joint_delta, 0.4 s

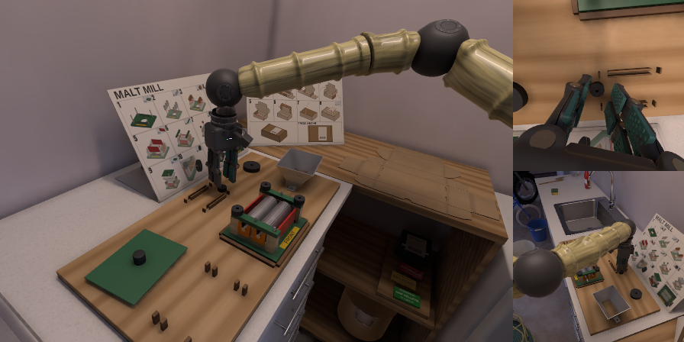R joints 115 31 54 79 -63 -74 60, 887 -206 979, -1 0 -100, 39 92 0, 32. Torso joints 611. Base. Camera 519 312 1363, 40 -77 -50, -86 -50 9

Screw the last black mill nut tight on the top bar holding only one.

R496500499497498504485500 B500500500
